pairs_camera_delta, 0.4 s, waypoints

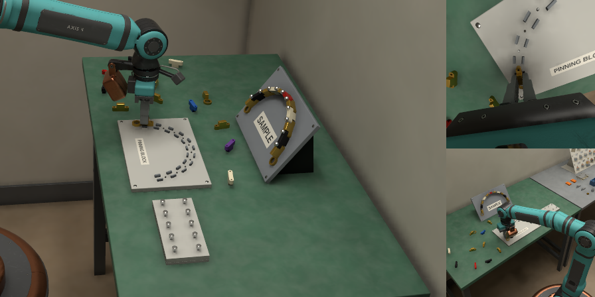R -205 -80 1938, -9 84 53, 1 54 -84, 10. Camera 1027, 9 -84 -54

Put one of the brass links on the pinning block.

position x=+0 y=+2 z=+1 rotation rx=+0.0 ry=+0.2 rz=+0.4 grip=+16
